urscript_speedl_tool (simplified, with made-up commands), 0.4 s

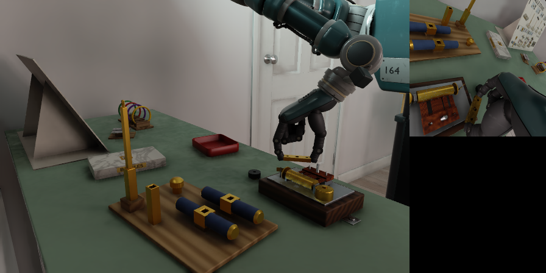R 184 234 625, 0 100 0, -97 0 23, 31, tips 15 15 124, 16 78 125, 7 44 65, -10 40 58, -21 40 53. Base. Camera 1143, -1 29 96, 100 2 0

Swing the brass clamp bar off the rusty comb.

speedl(in_tool([-0.002, 0.002, 0.045, 0.01, 0.01, -0.07]), a=5)
rq_move(163)
set_thumb([-0.003, -0.052, 0.007])
set_index([-0.004, 0.051, 0.008])
set_middle([0.000, 0.000, 0.004])
set_ring([0.000, 0.000, 0.003])
set_little([0.000, 0.000, 0.000])
set_base([0.000, 0.000, 0.000])
